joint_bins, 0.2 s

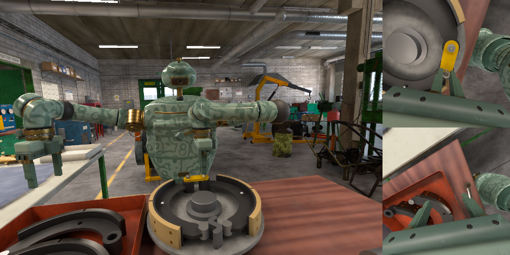R joints 139 66 -120 97 -113 111 -91, 510 -413 153, -1 -1 -100, -99 14 1, 74. L joints 111 28 -88 117 -120 113 147, 431 76 118, 0 1 -100, -100 -8 0, 16. Torso joints 204. Base. Camera 1040 13 358, -99 4 -14, 5 100 -4

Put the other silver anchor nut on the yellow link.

128 128 128 128 128 128 128 172 126 128 127 128 127 127 128 0 128 128 128 128
